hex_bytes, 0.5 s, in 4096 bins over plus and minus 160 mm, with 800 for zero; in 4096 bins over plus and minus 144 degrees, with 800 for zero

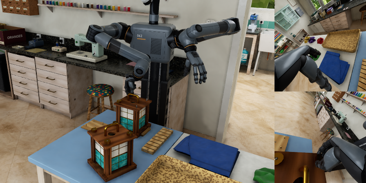R -25 623 1522, 0 100 -2, -46 2 89, 18, tips 16 29 123, 25 64 124, 6 64 124, -13 40 65. L 302 434 1311, -1 100 1, -43 -1 90, 96, tips 17 13 122, 29 -106 123, 6 -107 125, -18 -107 121. Base. Camera 824, 1 37 93, 100 -3 0

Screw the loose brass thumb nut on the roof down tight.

8047F980A7FF80BB2CF8A7ED78384E7FF8318198008408287FF8017C4800800800800800800000800800800800800800800800800800800800800800800
